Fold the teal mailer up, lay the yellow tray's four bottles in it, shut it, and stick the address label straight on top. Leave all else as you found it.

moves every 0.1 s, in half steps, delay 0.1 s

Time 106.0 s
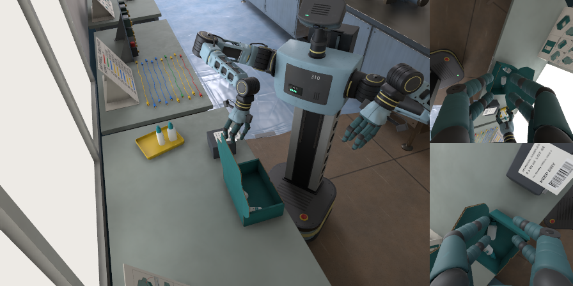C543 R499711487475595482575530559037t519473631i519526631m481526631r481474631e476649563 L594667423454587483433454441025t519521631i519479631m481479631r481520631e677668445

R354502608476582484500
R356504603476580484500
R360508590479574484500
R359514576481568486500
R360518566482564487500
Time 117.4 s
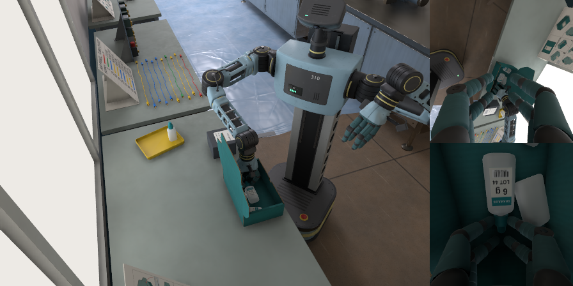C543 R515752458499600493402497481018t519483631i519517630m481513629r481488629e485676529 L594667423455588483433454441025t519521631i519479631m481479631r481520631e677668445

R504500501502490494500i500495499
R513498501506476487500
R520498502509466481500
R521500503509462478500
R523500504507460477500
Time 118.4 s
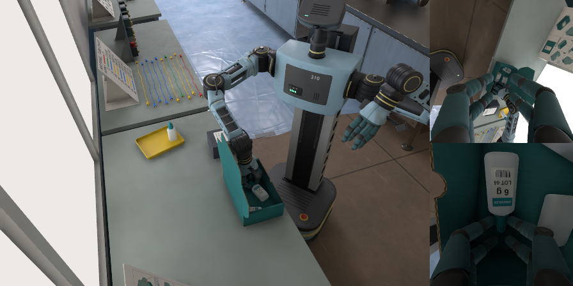C543 R520752458519598502414518452018t519482631i519517631m481514629r481486629e486681527 L594667423455588483433454441025t519521631i519479631m481479631r481520631e677668445

Rt500497500i500503500m500504500r500496500
Rt500495500i500505500m500505500r500495500
Ri500504500
Rm500503501r500497501
Rm500504501r500496501
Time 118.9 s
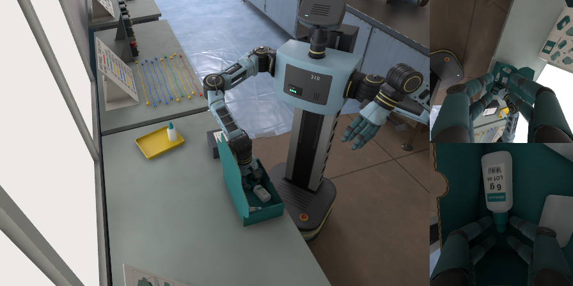C543 R520752458519598503414518452028t519478631i519522631m481518629r481482629e486681527 L594667423455588483433454441025t519521631i519479631m481479631r481520631e677668445

R500496503499500502500i500501500m500504501
R497478503498500506500r500497501
R495454503492502512500t500496500i500504500m500506501r500494501
R493426508484510515500e480450523
R494406510474520517500e473438537
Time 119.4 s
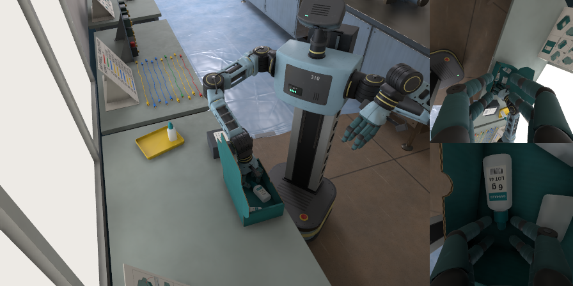C543 R520748458515599500413513452032t519475631i519524631m481523631r481477631e484676529 L594667423455588483433454441025t519521631i519479631m481479631r481520631e677668445

R494396516467528516500
R494398519466532515500
R494422516472526510500r500499500
R496450510483516507500
R498478506492508503500
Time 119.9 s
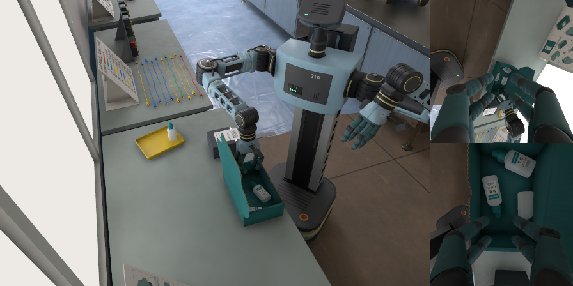C543 R518729460502597477405495468037t519473631i519526631m481526631r481474631e479666539 L594667423454587483433454441025t519521631i519479631m481479631r481520631e677667445

hold
R500498503
hold
hold
R483472546498538485500
R466444590495578469500
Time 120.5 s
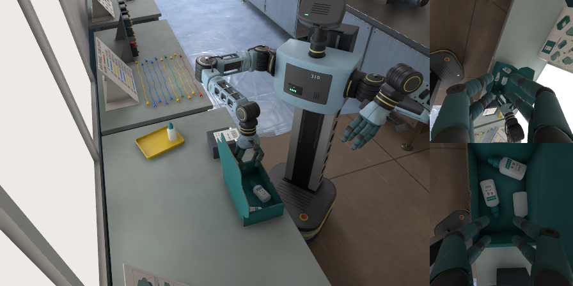C543 R518727460501597475404493471037t519473631i519526631m481526631r481474631e478665541 L594667423455588483433454441025t519521631i519479631m481479631r481520631e677667445

R451422625496608456500
R445416638495618451500
R442420638501618448500
R435430635502616446500
R416452626505612446500
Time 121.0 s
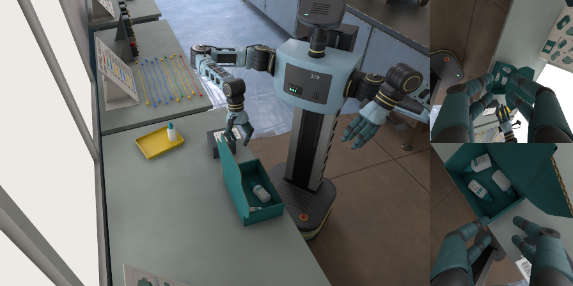C543 R508711485509594467414524544037t519473631i519526631m481526631r481474631e472665577 L594667423454587483433454441025t519521631i519479631m481479631r481520631e677667445

R394476617507608447500
R378492614509604447500
R371498610511602445500
R370506599512594450500e551528587
R369512585513586452500e538522557
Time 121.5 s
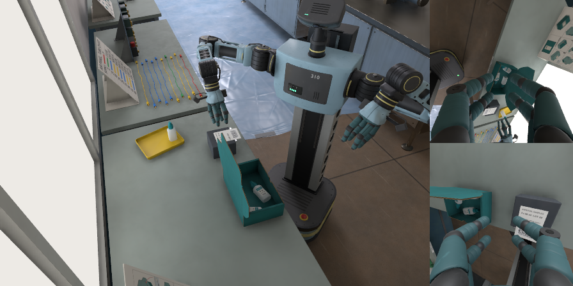C543 R485707508518590461481542589037t519473631i519526631m481526631r481474631e483672607 L594667423455587483433454441025t519521631i519479631m481479631r481520631e677667445

R371518571513576455500e522516530
R369522561513572458500e509506511
R370526556512568460500e497500497
R372526555513566461500e489496485
R372526555513566461500e483494474
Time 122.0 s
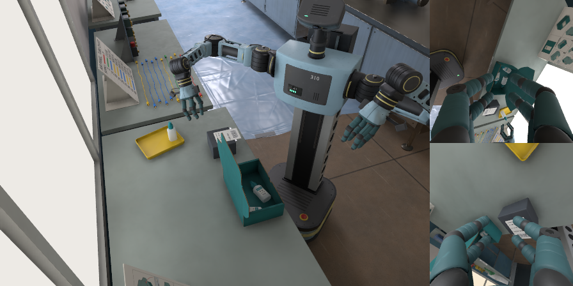C543 R458711522525587457542531585037t519473631i519526631m481526631r481474631e485673610 L594667423455588483433454441025t519521631i519479631m481479631r481520631e676668445

R373526553514566459500
R376524550515562462500
R387522547515556465500
R417518534511542475500
R452510521508526485500
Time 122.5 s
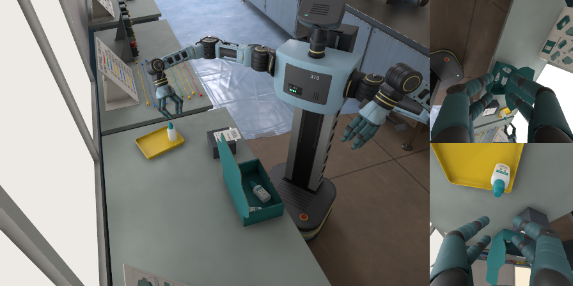C543 R433716532530583453580505560037t519473631i519526631m481526631r481474631e479672600 L594667423455588483433454441025t519521631i519479631m481479631r481520631e677668445

R479504511
R493500505501506498500
hold
hold
hold
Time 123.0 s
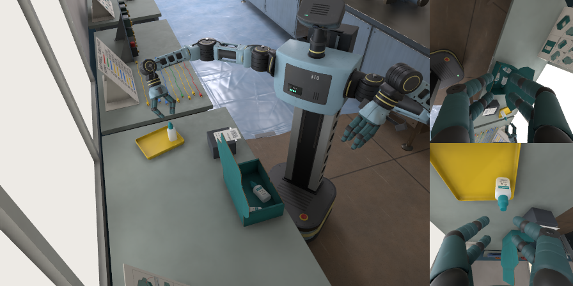C543 R428717534530583453585500553037t519473631i519526631m481526631r481474631e478672599 L594667423455588483433454441025t519521631i519479631m481479631r481520631e677668445

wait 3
R503498500
hold
hold
R515518492
R523540486
R525554484
R518558489
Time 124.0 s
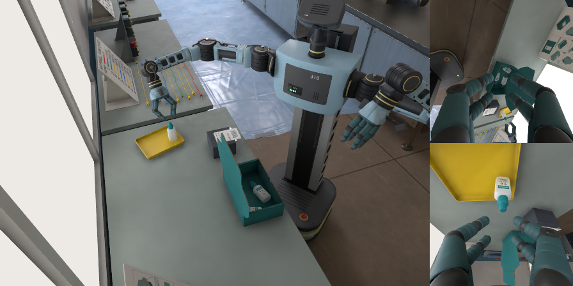C543 R430721532530583453585500553037t519473631i519526631m481526631r481474631e479673600 L594667423455588483433454441025t519521631i519479631m481479631r481520631e677668445

R510556495
R504554498t500506500i500494500m500494500r500506500
R503536500t500502500i500498500m500498500r500502500
R502518501t500505498i500493498m500492498r500507498
Rt500506500i500495500m500495500r500505500
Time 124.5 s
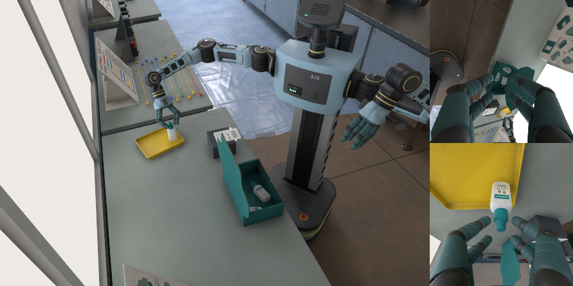C543 R432732531530583453585500553030t519476631i519523631m481523631r481477631e478674599 L594667423455588483433454441025t519521631i519479631m481479631r481520631e677668445

Rt500505500
Ri500497501m500497501r500503501
Ri500496500m500497500r500504500
Rt500503499i500497499m500497499r500503499
Rt500506498i500492497m500493497r500507497
Rt500509497i500488496m500489496r500511496
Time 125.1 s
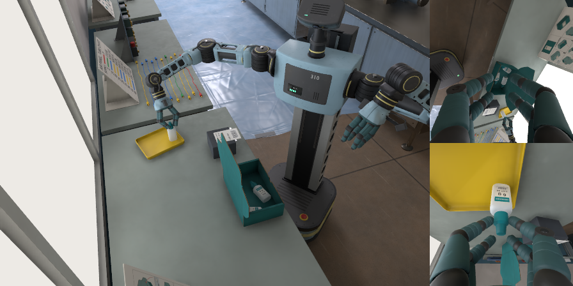C543 R432732531530583453585500553021t519481631i519519631m481516631r481483630e478674599 L594667423455588483433454441025t519521631i519479631m481479631r481520631e677668445

Rm500490496
Rt500509497i500487495m500492497
R503494500
R503474500
R503446500
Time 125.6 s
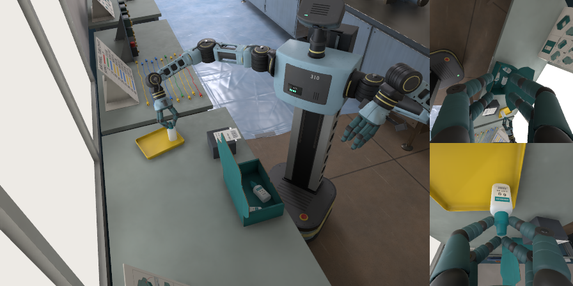C543 R432732531530583453585500553019t519483630i519518631m481507627r481492627e478674599 L594667423455588483433454441025t519521631i519479631m481479631r481520631e677668445

R504412501500498500500
R514388496497494503500
R550384480492476515500
R588394463486456528500
R619404453483442538500
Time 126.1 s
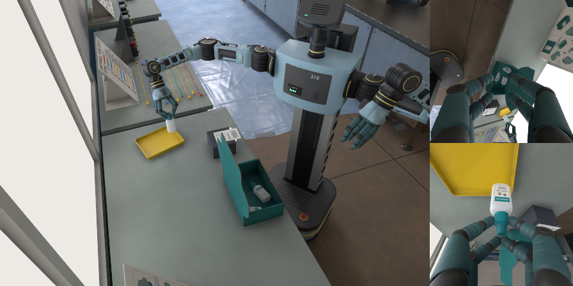C543 R436713529529583453581505559019t519483630i519518631m481506627r481492627e480672603 L594667423455588483433454441025t519521631i519479631m481479631r481520631e677668445

R631408448480436541500
R637410445480432541500
R637410445480432541500
R638410443480430541500
R638414443481430539500
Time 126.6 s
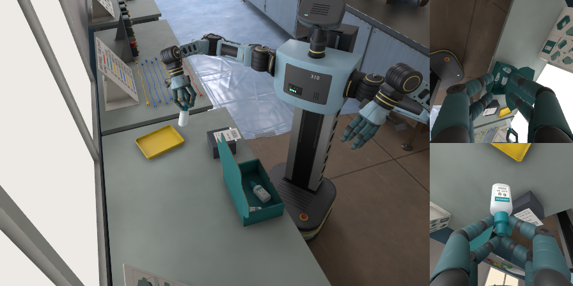C543 R462694518525585454541534585019t519483630i519518631m481506627r481492627e483671607 L594667423455588483433454441025t519521631i519479631m481479631r481520631e677668445

R636430433480426541500
R635448422481424542500
R633470407480420544500e465468419
R631486397480418547500
R631494391480416547500
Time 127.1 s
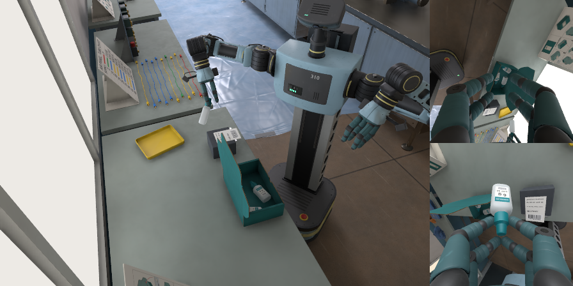C543 R489682502522587455480549585019t519483630i519518631m481506627r481492627e476666594 L594667423455588483433454441025t519521631i519479631m481479631r481520631e677668445

R632498390480416547500
R633500388482414545500
R632502390482414545500
R617514395483416544500e509468356
R596534403483420544500
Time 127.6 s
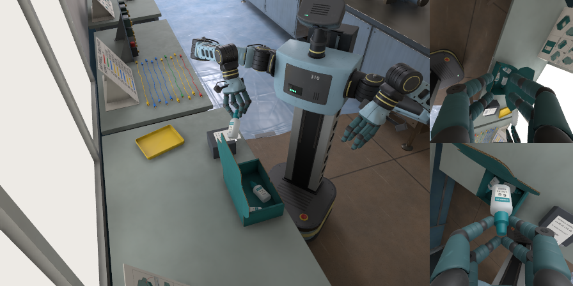C543 R515682479518589457422540549019t519483630i519518631m481506627r481492627e473658564 L594667423455588483433454441025t519521631i519479631m481479631r481520631e677668445

R554572417486428541500
R514606432487434536500
R485632441488438532500
R471642448489440530500
R470642452491442532500
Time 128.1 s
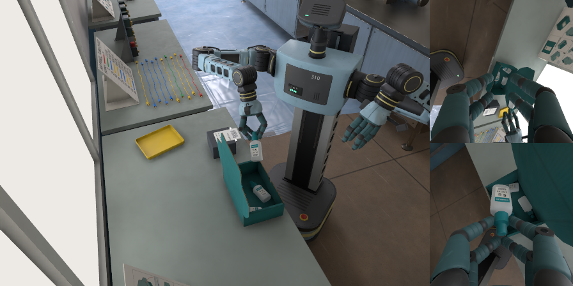C543 R522700462515589458401517501019t519483630i519518631m481506627r481492627e475664550 L594667423455588483433454441025t519521631i519479631m481479631r481520631e677668445

R475632456492446530500e505550470
R482598469494460522500e504530480
R489560482497476513500e503516487
R492530493498488506500e501508496
Re501508496
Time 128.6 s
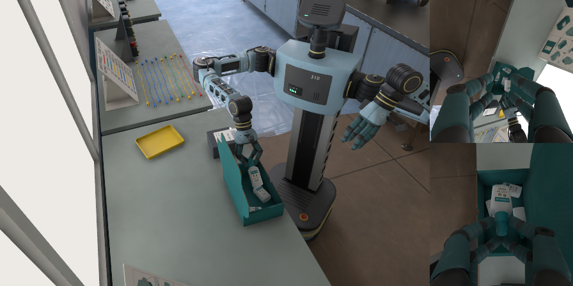C543 R518721455513590459404501471019t519483630i519518631m481506627r481492627e476670546 L594667423455588483433454441025t519521631i519479631m481479631r481520631e677668445

R499504502
hold
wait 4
R499500504
hold
hold
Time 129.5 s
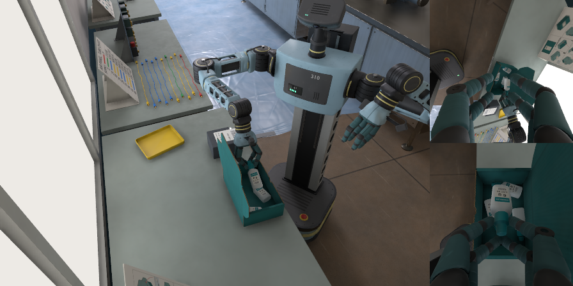C543 R518722455513590458405500470019t519483630i519518631m481506627r481492627e475671546 L594667423455588483433454441025t519521631i519479631m481479631r481520631e677667445

hold
R492536501497496503500t500508498m500499500
R486572498496494507500t500507498i500488496m500500501r500500501
R481602497496490510500t500506499i500489497m500501501r500499501
R481604497496490510500i500490497m500501501
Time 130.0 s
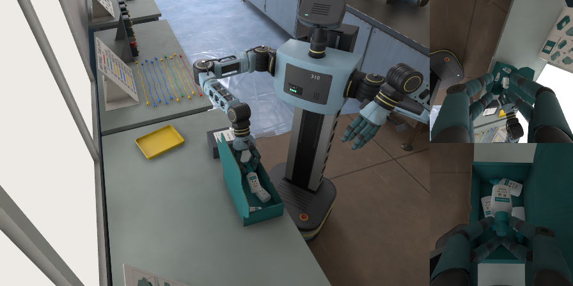C543 R516731454512590458406497467019t519482631i519518631m481507628r481492628e476675546 L594667423455588483433454441025t519521631i519479631m481479631r481520631e677667445

R483586504504492511500m500501500r500499500
R487560512512496511500t500506498i500491497m500502500r500499500
R491540519523500513500
R493532523535502515500r500499500
R493528523544504517500
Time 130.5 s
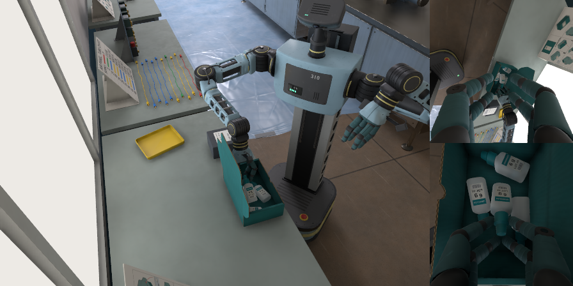C543 R513745456505595468407493464019t519482631i519518631m481509628r481491628e477678542 L594667423455588483433454441025t519521631i519479631m481479631r481520631e677667445

R494528522546504517500
R496530520542504516500t500505498r500499500
R498530517535502515500
R499522513523502510500
Rt500504499i500493498
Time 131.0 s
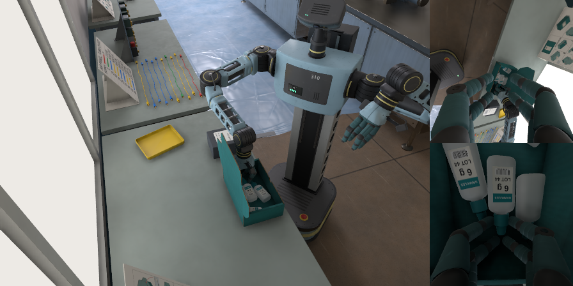C543 R512752460495600496407493464019t519482631i519518631m481509628r481490628e484678530 L594667423455588483433454441025t519521631i519479631m481479631r481520631e677667445

Rt500501500i500498499
Rt500499500i500501500m500501500r500499500
Rt500497500i500503500m500503500r500497500
Rt500496500i500504500m500505500r500496500
hold
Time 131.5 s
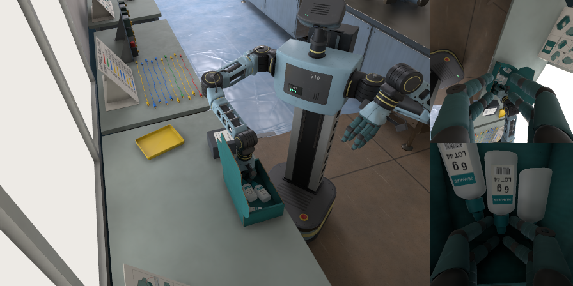C543 R512752460494600498407493464025t519479631i519521631m481511628r481488628e484678530 L594667423455588483433454441025t519521631i519479631m481479631r481520631e677667445

Ri500502500m500506501r500494501
Rm500506502
R499494504
R500470503499500502500m500505502r500496502
R503442503496500505500r500496502
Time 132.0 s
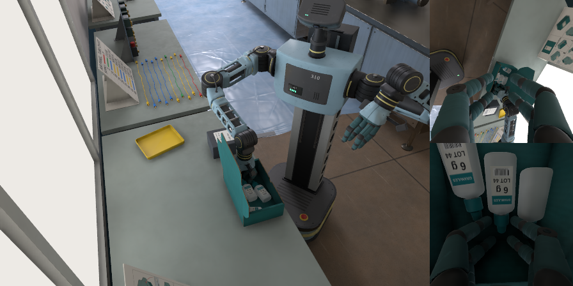C543 R512751461494600497407493464028t519477631i519522631m481518630r481482629e484678530 L594667423455588483433454441025t519521631i519479631m481479631r481520631e677667445

R515414492483498507500t500504499i500495499m500497500r500502500e493454508 Le498502499
R526400480472502507500t500505500i500496500m500498501r500502501
R532412461463526505500t500503500i500498500m500500501r500500501
R535432445462556501500t500503499i500496499m500497499r500504499
R535454433461584495500t500504500i500496500m500497500r500503500
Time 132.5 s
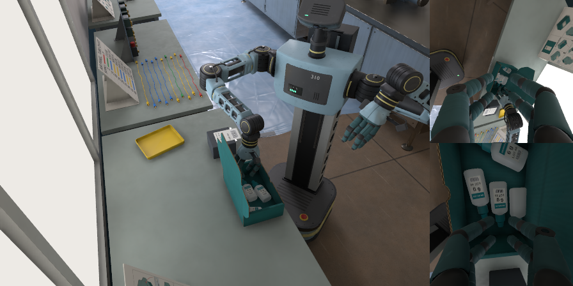C543 R516733454488597480404483478021t519482631i519519631m481518631r481482631e484669530 L594667423455588483433454441025t519521631i519479631m481479631r481520631e677668445

R535468427461602490500m500496500r500505500
R535476424459608483500t500503501i500497501m500497501
R532480424455610479500t500504501i500496501m500496501r500504501
R519496421452610476500t500505500i500496500m500496500r500504500
R503510418447608472500t500505500i500495500m500495500r500505500
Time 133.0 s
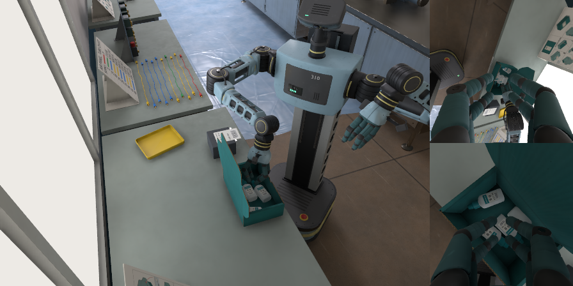C543 R523728438477591466416499554010t519487631i519513631m481513631r481488631e492671520 L594667423455588483433454441025t519521631i519479631m481479631r481520631e677668445

R489524416447602469500t500506500i500495500m500495500r500505500
R481532422448590468500t500505500i500495500m500495500r500505500
R484528443460566476500t500505500i500495500m500495500r500505500
R487518467474540485500i500495500m500495500r500504500
Rt500504498i500495498m500495498r500505498
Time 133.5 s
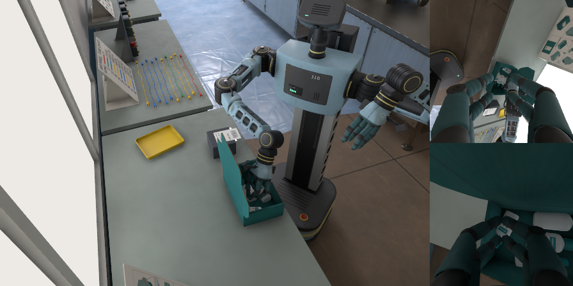C543 R520733423470584454461534586000t519494632i519508632m481507632r481493632e499678515 L594667423455588483433454441025t519521631i519479631m481479631r481520631e677668445

R497502497t500507497i500491496m500491496r500509496
Rt500505498i500494497m500494497r500506497
hold
hold
R495532496496500499500
R494560489493500499500i500495498
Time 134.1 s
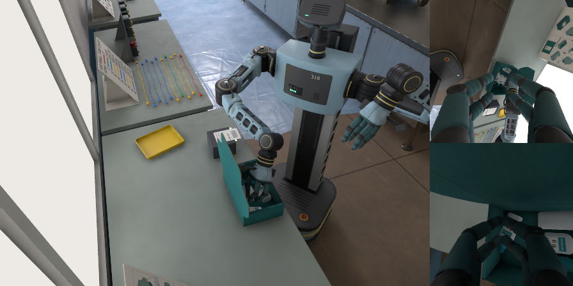C543 R520734422470583453464536586000t519495631i519507631m481506631r481494631e499679515 L594667423455588483433454441025t519521631i519479631m481479631r481520631e677668445

R492564491t500503499m500495498
R495548496496500499500r500505498
R499530502
R500520503t500503498
Rm500496498
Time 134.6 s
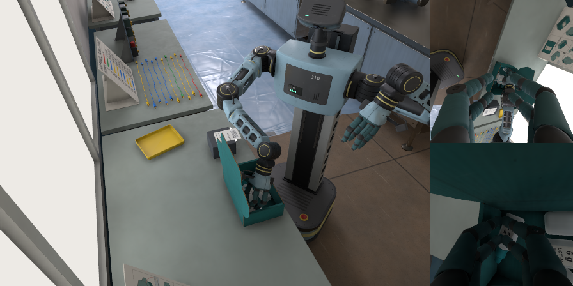C543 R519744420471582450465539585000t519495631i519507631m481506631r481494631e500684514 L594667423455588483433454441025t519521631i519479631m481479631r481520631e677668445

R499506504500498500500m500496498r500504498
R497504513500490500500m500497498
R493504523500480500500i500496498
R491502529500474500500t500502499
R489502533500472500500
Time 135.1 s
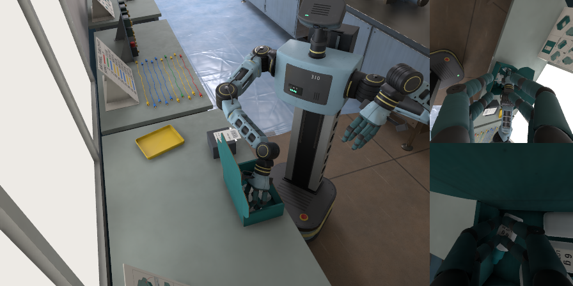C543 R518745422474581448459539582000t519495631i519507631m481504629r481492632e496684518 L594667423455587483433454441025t519521631i519479631m481479631r481520631e677668445

R492500525500480500500m500499500
R495496514i500496498
R501476508m500498499
R504456511501502498500
R505432539505514494500r500504498
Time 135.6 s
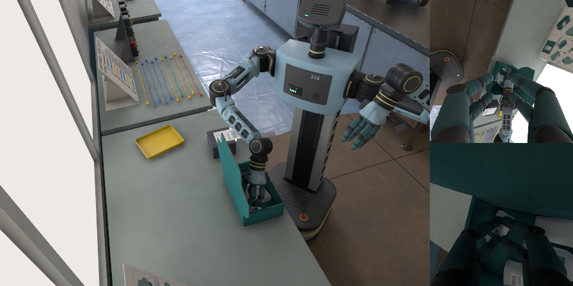C543 R518744425480581446450539577000t519494631i519507631m481506630r481493631e492683521 L594667423455588483433454441025t519521631i519479631m481479631r481520631e677668445

R506420575508528488500
R506414602510540485500e467454532
R504412613510548482500i500497498r500504498
R502416622508556475500t500498500i500500499m500501500r500500499
R498420629504562469500t500494500i500504500m500506501r500496500
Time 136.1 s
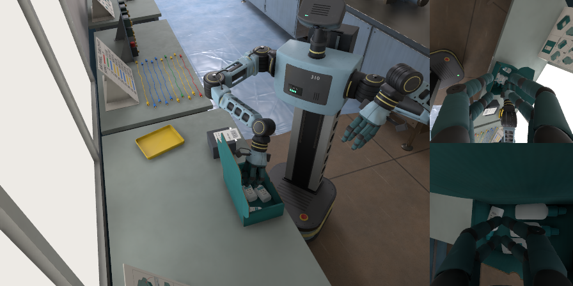C543 R519727442476586455473539588000t519495631i519508631m481506630r481493631e484674529 L594667423455588483433454441025t519521631i519479631m481479631r481520631e677668445

R493426635502566464500t500485500i500513500m500514501r500487500
R492428637500568463500t500491501i500508501m500509501r500492501
R490432632501568466500t500489500i500512500m500512500r500488500
R492436624502564470500i500507500r500493500
R494454591503548479500i500505500
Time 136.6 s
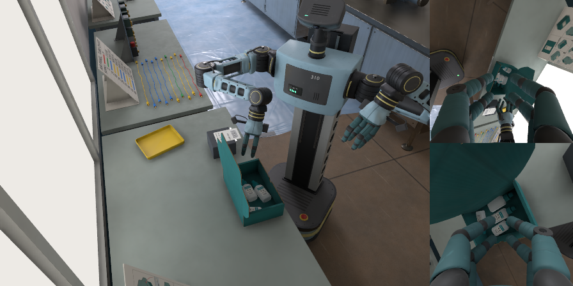C543 R518712469479591465525540588021t519481631i519519631m481518631r481482631e476671545 L594667423454587483433454441025t519521631i519479631m481479631r481520631e677668445

R496472555503530487500m500502500r500498500
R499488526
hold
R500498506t500501500i500499500m500499500r500501500
hold
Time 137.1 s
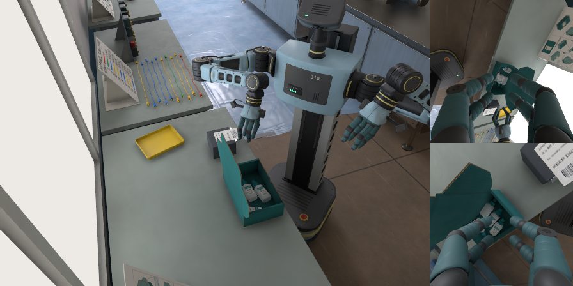C543 R517707478481593469543536583027t519478631i519522631m481522631r481478631e475670549 L594667423455588483433454441025t519521631i519479631m481479631r481520631e677668445

hold
R502522459498478511500t500503500i500495499m500495499r500506499
R504548413496458523500t500512496i500482494m500482494r500519493e520510443
R509568378495442533500t500504500i500496500m500496500r500505500e531514423 Le498500499
R510572368495436539500t500503499i500495499m500495499r500505499
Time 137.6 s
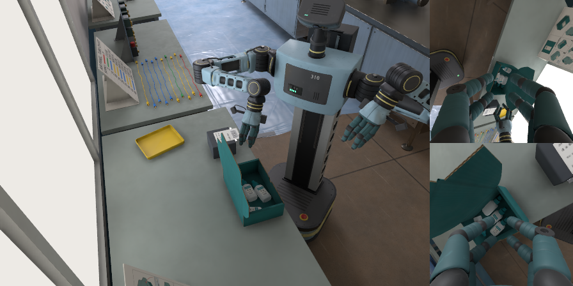C543 R517713467478591465524540588008t519486629i519511628m481511628r481490628e477671541 L594667423455588483433454441025t519521631i519479631m481479631r481520631e677667445

R511574366496434541500t500511496i500485493m500485493r500515493
R510572368497436543500t500502501i500499502m500499502r500501502
R509568369497448537500
R506562369495462530500t500498504i500504505m500503504r500497504
R503560372494472524500t500502501i500500502m500499501r500501501
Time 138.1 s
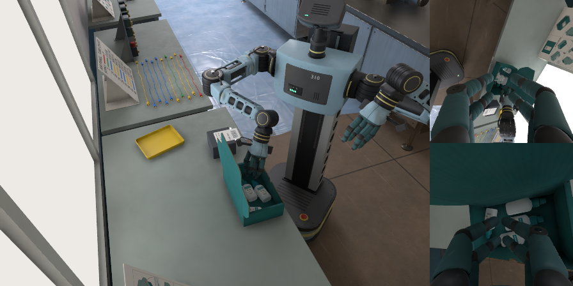C543 R519728439471584454477540589006t519488631i519510630m481511631r481490631e488675524 L594667423455588483433454441025t519521631i519479631m481479631r481520631e677668445

R502560379496478520500t500504500i500496500m500496500r500504500
R500564409495484514500t500505500i500495500m500495500r500505500
R501568442t500505500
R498558475t500504500i500497500m500496500
R499544492t500513494i500481490m500480490r500520490
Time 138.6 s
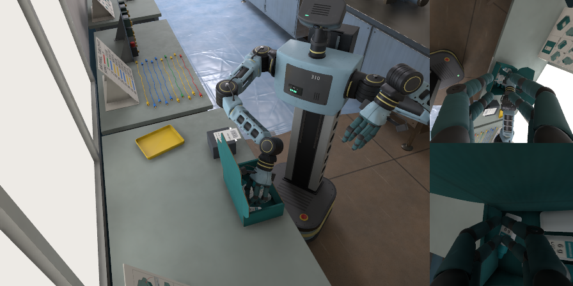C543 R519741421468580450464539585000t519493632i519507632m481507632r481494632e500682514 L594667423455588483433454441025t519521631i519479631m481479631r481520631e677668445

R498530499t500509495i500486493m500486493r500514493
R502524501t500503498i500493497m500494497r500507497
R500514503i500495498m500495498r500506498
R500512503500498500500t500502499r500506497
Rm500498500
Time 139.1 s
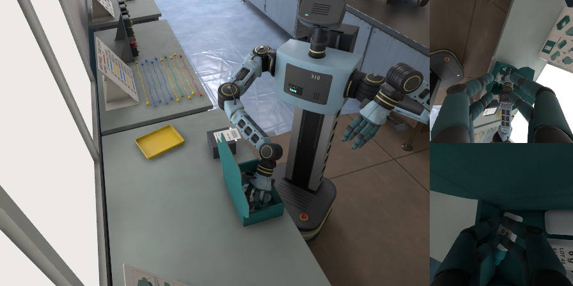C543 R519745420468580449464540584000t519493631i519506631m481502629r481491633e501684514 L594667423455587483433454441025t519521631i519479631m481479631r481520631e677668445

Rr500508496
Rm500501500
Rr500509496
R502486504m500502500 L473516500498504499500t500497500i500504499m500505499r500495499
R505454507i500496498 L426550496497508495500t500489496i500517494m500518494r500482493
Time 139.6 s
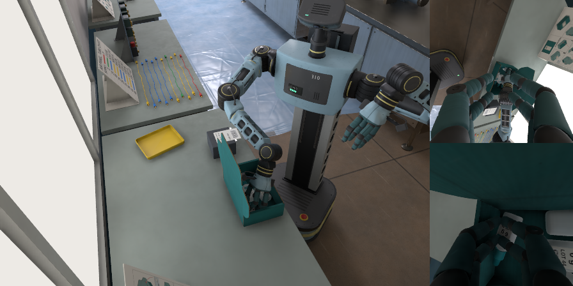C543 R519745420468580449463539584000t519493631i519506631m481502628r481491632e501684514 L594668423455588483433454441025t519521631i519480631m481479631r481520631e676668444

R503426530501502498500t500502499r500508497 L382580495497514492500t500495500i500504500m500505500r500496500
R500416569505506494500m500499500 L358596495495518490500t500494498i500508497m500508497r500491497
R497420609509512487500 L349602495495520490500t500489496i500516493m500516493r500484493
R497424633510516482500r500505498e429454565 L349602495495518490500t500498501i500500502m500501502r500499502
R495424642509526478500t500501499i500498498m500499499r500503498e430460574 L354604497495518490500i500498503r500502503
